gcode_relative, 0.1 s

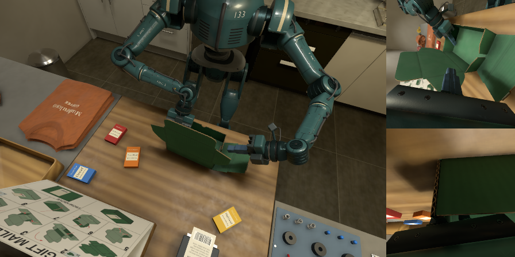R 481 -85 823, 56 -11 -82, 4 99 -10, 25. L 547 150 964, -6 -86 -50, 5 50 -86, 0. Base. Camera 906 71 1594, -54 -10 -84, -26 96 5

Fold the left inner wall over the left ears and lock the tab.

T1 G91 G1 X0.0 Y0.0 Z0.0 A0.0 B0.0 C0.0 S24.4
T2 G91 G1 X-13.0 Y21.4 Z-0.3 A0.0 B0.4 C0.1 S40.0
